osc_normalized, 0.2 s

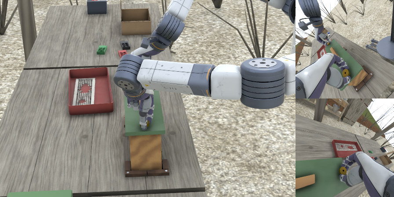R 608 -146 165, 1 1 -100, 75 -66 0, 18, tips 14 30 124, 23 64 126, 5 61 125, -10 43 56, -22 41 51. L 614 148 166, 0 0 -100, 24 97 0, 20, tips 15 -28 124, 23 -62 125, 6 -63 125, -10 -43 56, -22 -41 51. Base. Camera 679 1349 850, -5 -89 -45, -100 7 -1

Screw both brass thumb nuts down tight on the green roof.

[0.001, 0.001, 0.002, -0.003, -0.004, -0.664, 0.94, 0.000, 0.000, 0.000, -0.002, -0.010, -0.003, 0.000, 0.000, 0.000, 0.000, 0.000, 0.000, 0.000, 0.000, 0.000, 0.003, 0.000, 0.000, -0.004, -0.003, -0.651, 0.90, 0.000, 0.000, 0.000, 0.000, 0.000, 0.000, 0.000, 0.000, 0.000, 0.000, 0.000, 0.000, 0.000, 0.000, 0.000, 0.000, 0.000, 0.000]
